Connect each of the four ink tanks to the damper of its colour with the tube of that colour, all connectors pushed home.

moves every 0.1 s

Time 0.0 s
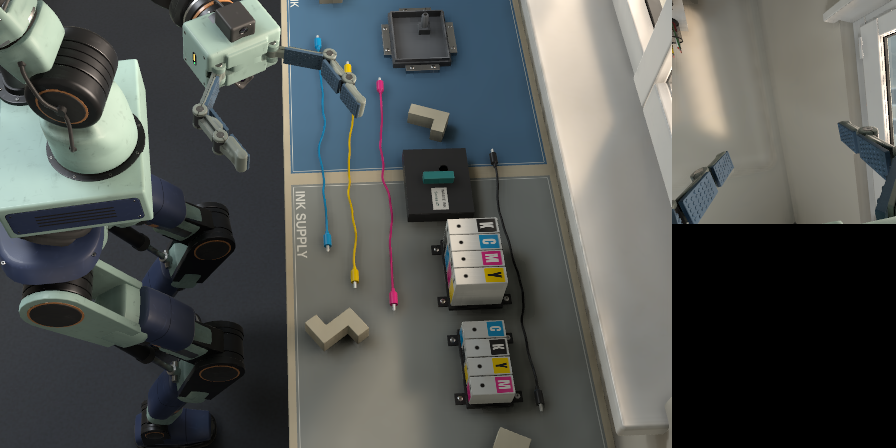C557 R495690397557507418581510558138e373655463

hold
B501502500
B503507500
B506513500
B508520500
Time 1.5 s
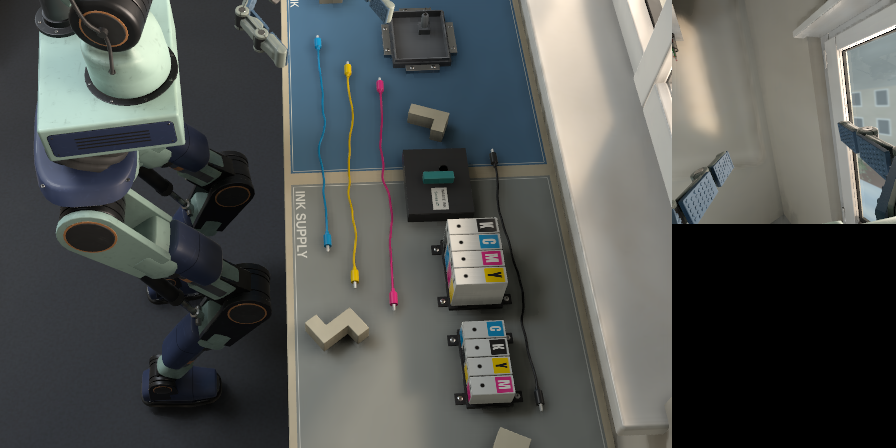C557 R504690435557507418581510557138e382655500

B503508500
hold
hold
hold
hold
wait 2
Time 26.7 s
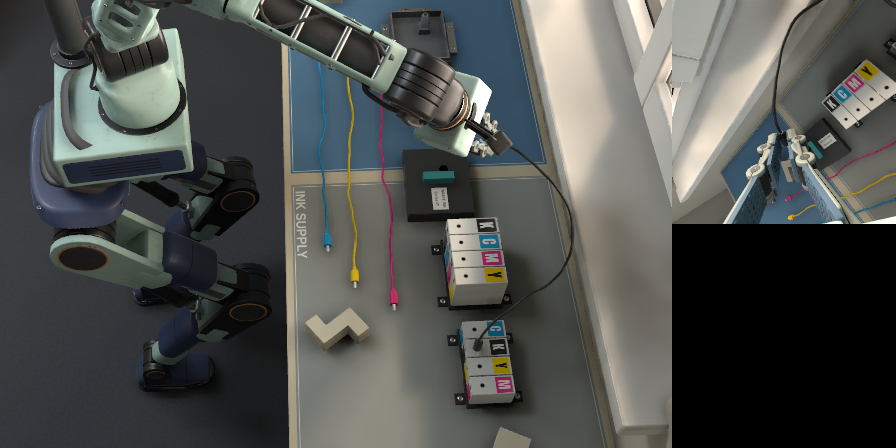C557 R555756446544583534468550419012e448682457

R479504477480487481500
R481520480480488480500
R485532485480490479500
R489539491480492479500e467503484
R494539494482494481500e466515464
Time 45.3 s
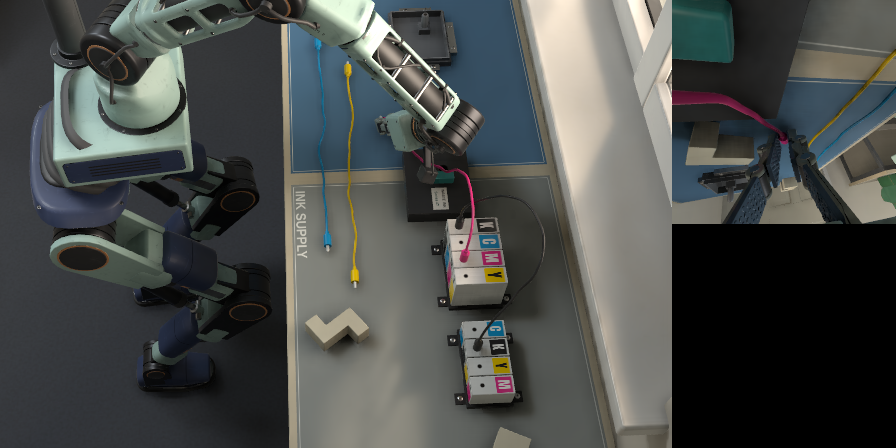C557 R526813500470573561410499457012e484700470

hold
hold
R502494495500499498500
R504485490501499496500
R506475483502499493500
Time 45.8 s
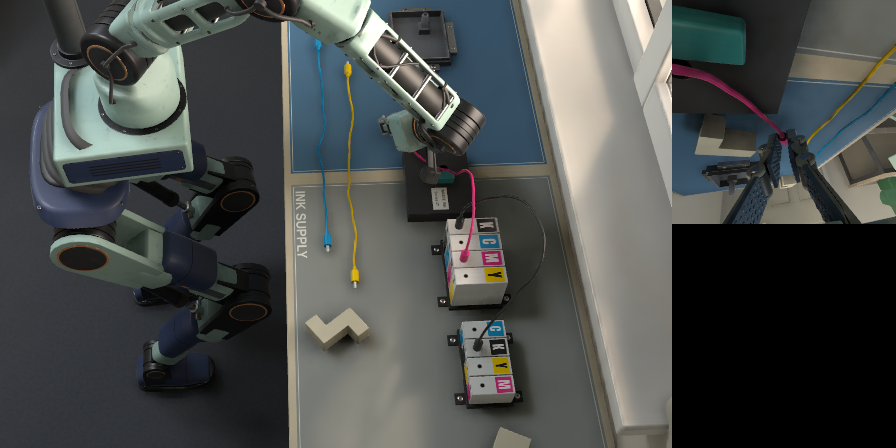C557 R527808498473574562410503456011e483699470

R507471477503498490500
R508467470503497486500
R509466466503497484500
R510466464501497483500
R510467462500496482500
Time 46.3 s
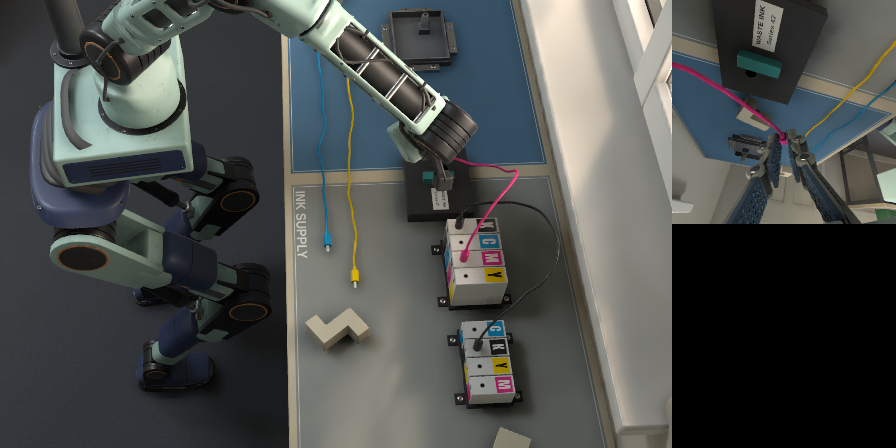C557 R532790480491577563418531452011e471691465

R509468463498495482500
R509468462497495482500
R510468460495495483500
R510471459493495484500
R510473460492495485500
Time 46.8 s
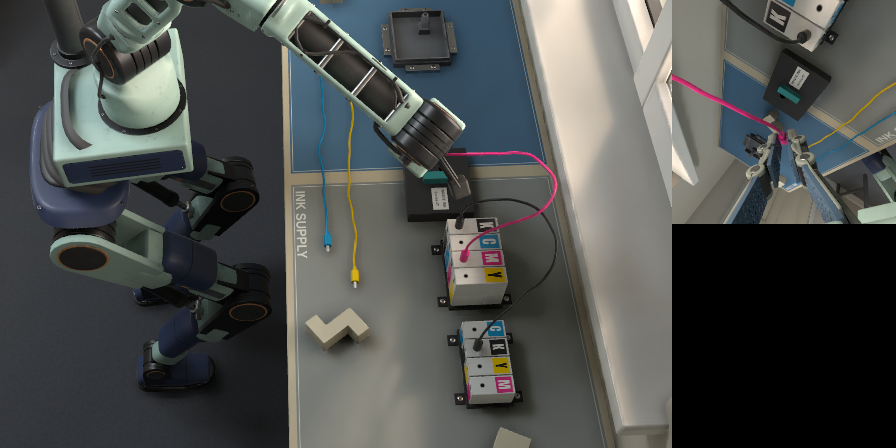C557 R538773458511582557437550441011e460685462

R510473458491495486500
R510474456490494487500
R510476456489494488500
R511479456488494490500
R511480454488493491500
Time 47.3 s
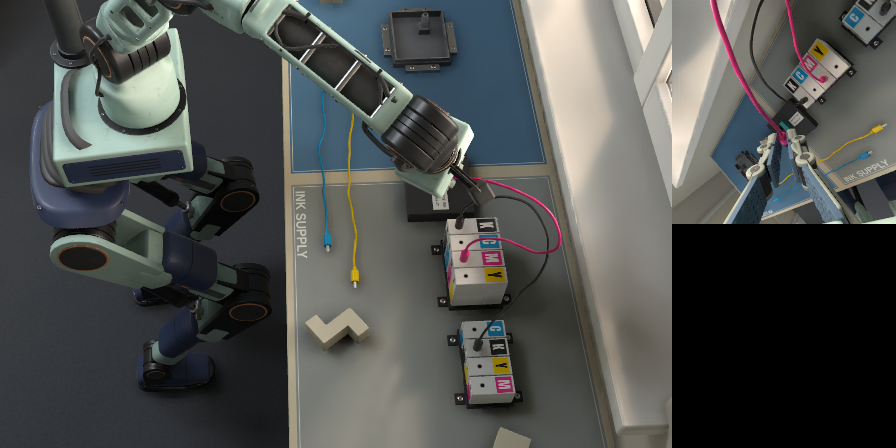C557 R544759434524587542457548424011e458686459

R511483452488493491500
R510487451488493492500
R510491452488493493500
R510494451489493493500
R510499449489493492500
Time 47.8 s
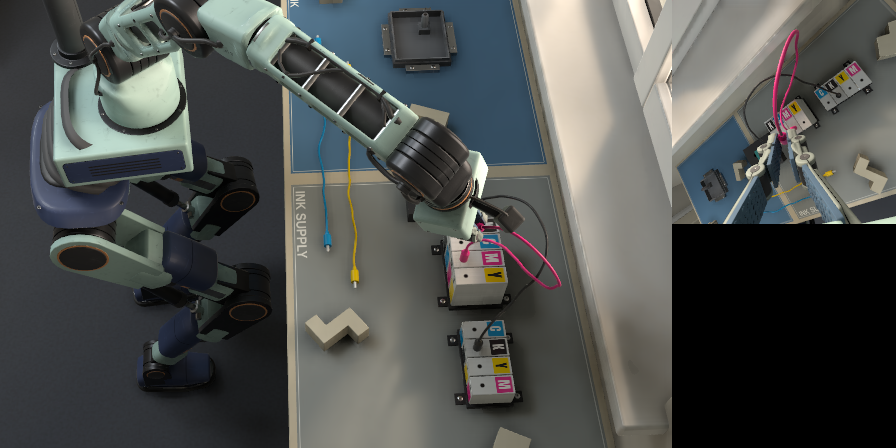C557 R550753407532591527475536410011e463694449

R509505450489492492500
R508512453489492492500
R506520455489493491500
R504528461489493490500
R502533467489493489500
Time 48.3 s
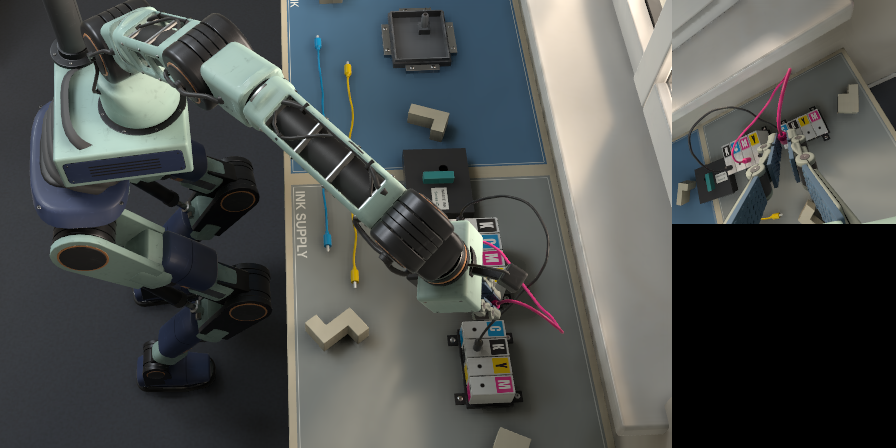C557 R553764383544589515494520402011e464706438

R501540473489494488500
R501543481489495488500
R501541488490496490500
R500535494492497493500
R500525498495499496500
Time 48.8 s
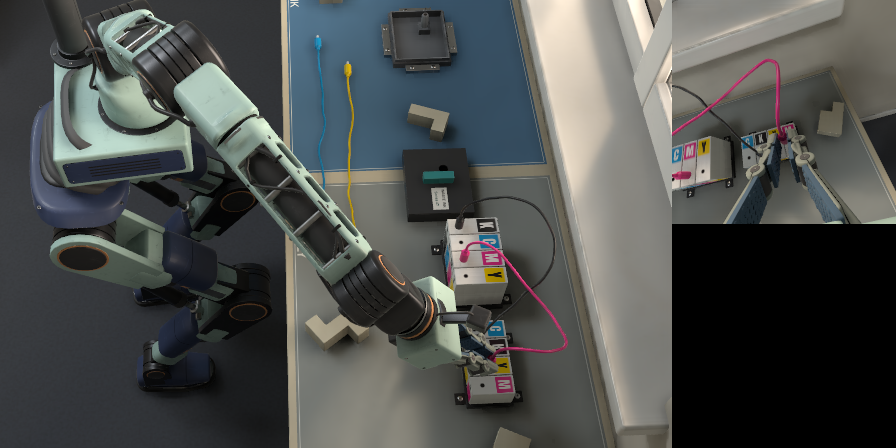C557 R553785374558581505505503400011e456704434

R500517500497500497500
R500508500
hold
R500500501
hold
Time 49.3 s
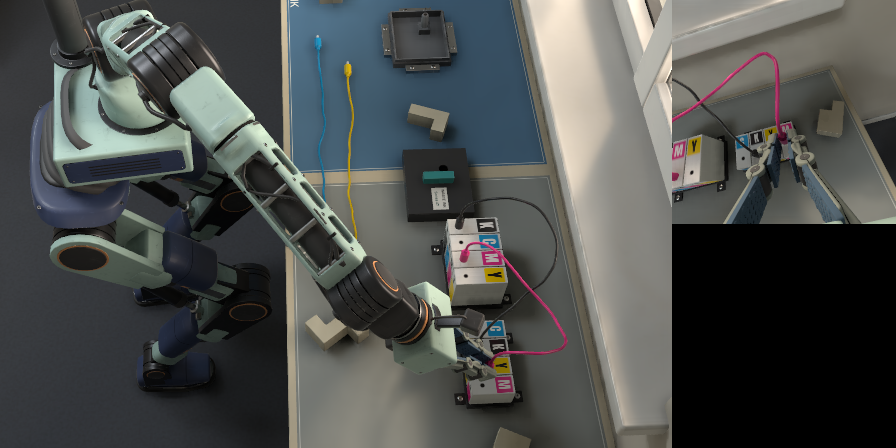C557 R553788375560580504505501400011e455704433

hold
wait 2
R500501500
R500509499499499497500
R499519499499499495500
R499522499500500496500
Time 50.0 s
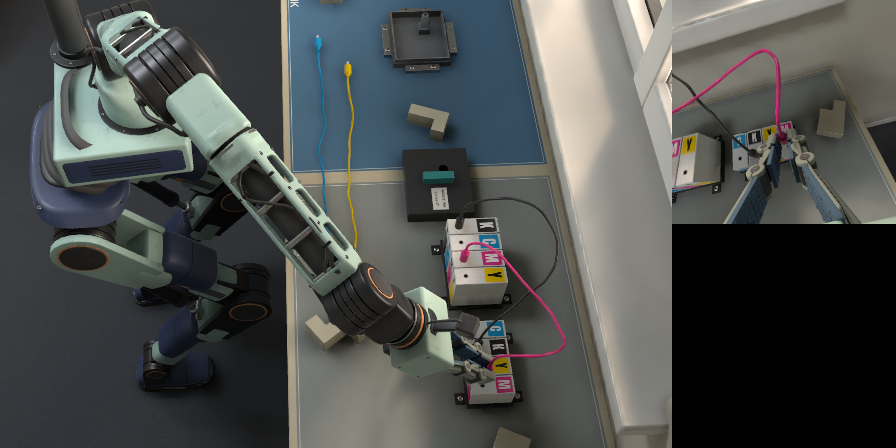C557 R553792374563578504505500400011e453706431

R499520500
R500515501
R500512500
R499511500
R499512500
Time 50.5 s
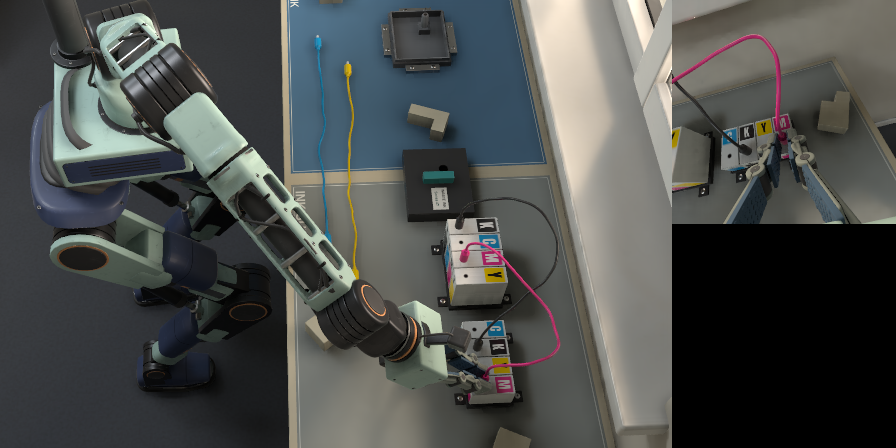C557 R553799374564577503505500400011e452709429

R500515500
R500517500
R500516500
R499510500
R499505500
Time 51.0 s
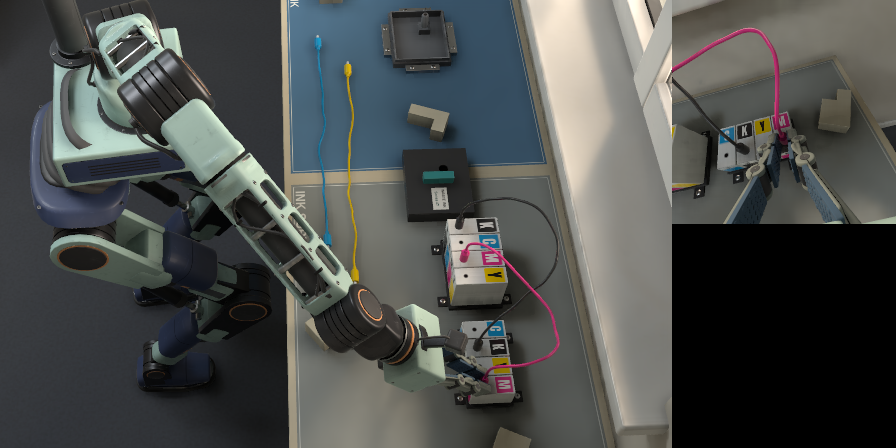C557 R553801374565576503505500400011e452710427

R499501500
R499499500
hold
hold
R499500500500500500510
